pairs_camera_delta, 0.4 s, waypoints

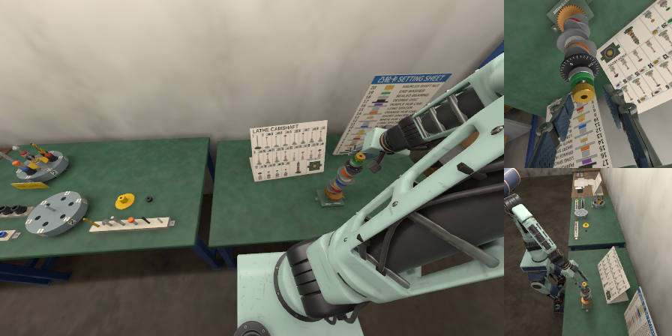R 409 -53 629, 17 11 98, -95 -26 20, 50. Base. Camera 805, 0 -63 -78

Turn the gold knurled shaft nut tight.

position x=+5 y=-1 z=+3 rotation rx=-25.6 ry=-6.4 rz=+5.5
